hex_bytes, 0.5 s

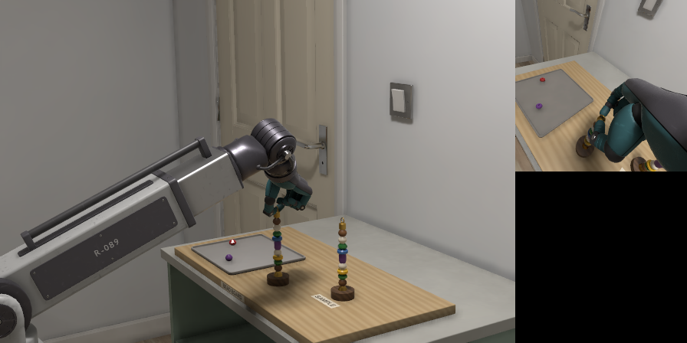R 28 444 1570, -27 94 22, 62 0 78, 0, tips 17 36 105, 19 58 104, 7 33 74, -8 29 67, -17 31 59. Base. Camera 615, -1 22 98, 100 3 0

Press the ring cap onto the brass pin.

7F67FD81B800800800FEE8097E48157FB83C8228008008007FB7FF8107F37FC7E8800800800
